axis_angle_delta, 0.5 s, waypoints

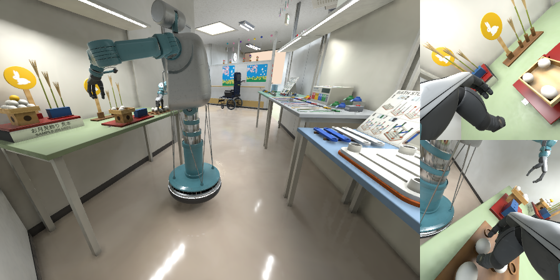R 342 -344 782, 0 0 -100, 26 96 0, 29, tips 15 17 124, 15 77 125, 7 43 74. L 535 187 952, 0 -1 -100, -94 35 0, 56, tips 15 -11 124, 21 -82 125, 4 -82 125. Base. Camera -155 1148 1036, 1 -93 -37, -100 -1 -1

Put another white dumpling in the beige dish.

right position: 0.0 0.0 -0.9; rotation: -0.65 -0.51 -0.56 0.1; gripper: 1.8; thumb: 0.1 0.9 0.0; index: 0.0 -0.8 0.0; middle: 0.0 0.0 -0.1
left gripper: 5.6; thumb: 0.0 0.1 0.0; index: 0.0 0.0 0.0; middle: 0.0 0.0 0.0
base: 0.0 0.0 0.0
